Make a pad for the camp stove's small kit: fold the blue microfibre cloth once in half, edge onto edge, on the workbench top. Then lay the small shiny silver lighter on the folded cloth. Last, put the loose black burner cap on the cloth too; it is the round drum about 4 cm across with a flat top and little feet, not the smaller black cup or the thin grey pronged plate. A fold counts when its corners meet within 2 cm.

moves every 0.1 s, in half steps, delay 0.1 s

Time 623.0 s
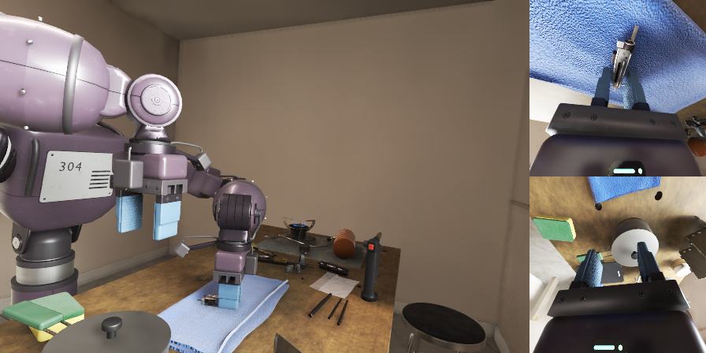C503 R458532360500600500592500460056e379479325 L489574399500600499509501600028e479531485

hold
hold
hold
L502474501
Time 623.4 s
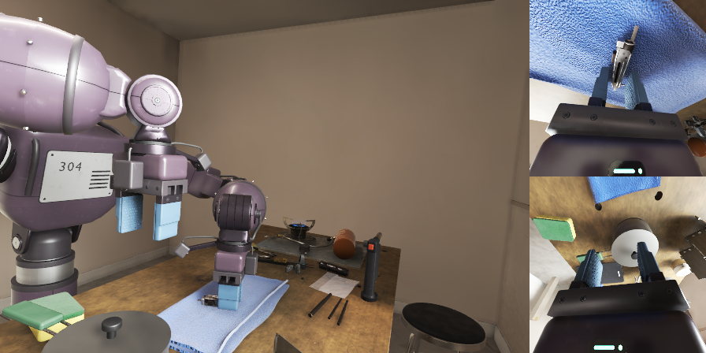C503 R458532360500600500592500460056e379479325 L489574399500600499509501600028e479531485

L503444503502498501500
L507420512
L511418522502496501503
L523438539502484499500e518466534
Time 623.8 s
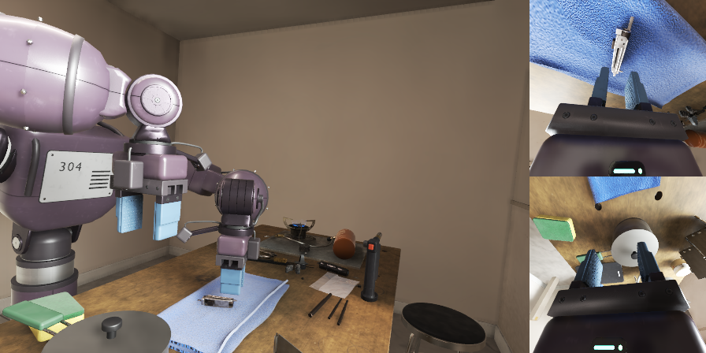C503 R458532360500600500592500460056e379479325 L489562401500600500508500600028e481525486

L530466558503468497506e520480551
L539488579503456495500e519496569
L548494591503450495504e516500581
L552496599503448495500e514494587
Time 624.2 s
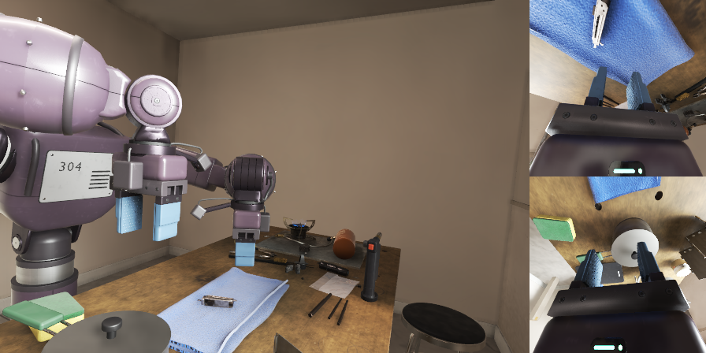C503 R458532360500600500592500460056e379479325 L496555414503600502484498599038e485523500

L552498601505448495504e514476589
L552500601505448495500e512472588
L554498601505448495503e504480584
L552498601505450497500e499492581
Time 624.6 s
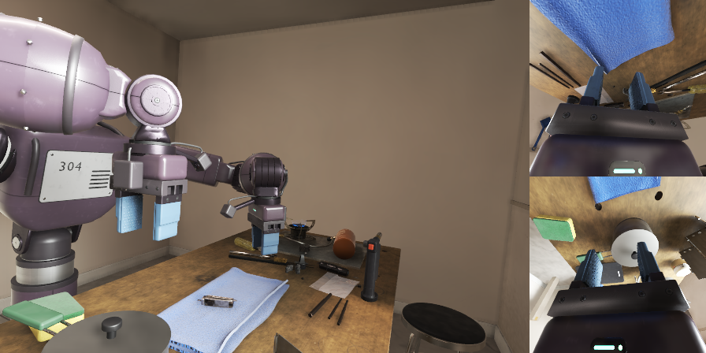C503 R458532360500600500592500460056e379479325 L507554435505600507448497585045e487518518

L552496601503450495504e494492577
L552498601503448495500e492490575
L552498601505448495503
L552498601505450495500
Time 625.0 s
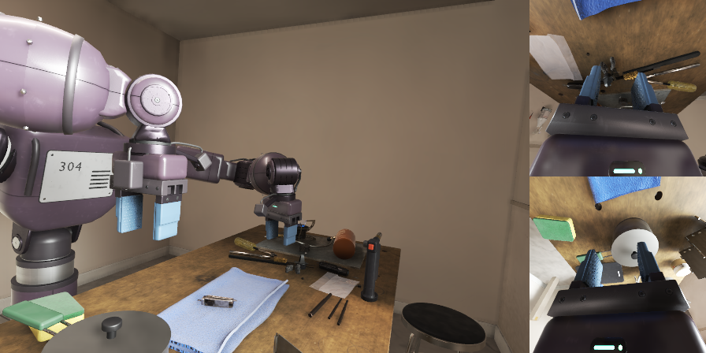C503 R458532360500600500592500460056e379479325 L518554457505599511420497560052e485516534

L550498598505450495504
L543500586506450493500
L535506571505452495500
L536512568503470497500
